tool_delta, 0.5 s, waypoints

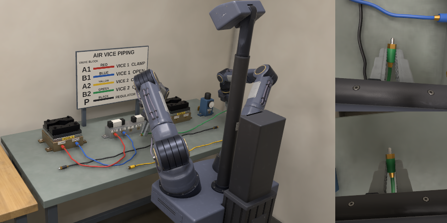R 420 770 2005, 28 94 19, 59 -1 -81, 13. L -57 811 1690, -30 93 -20, -55 0 84, 13. Base. Camera 861, 3 38 93, 100 -7 0

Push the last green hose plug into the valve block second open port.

R468487407521500443488 L521507386479500555487
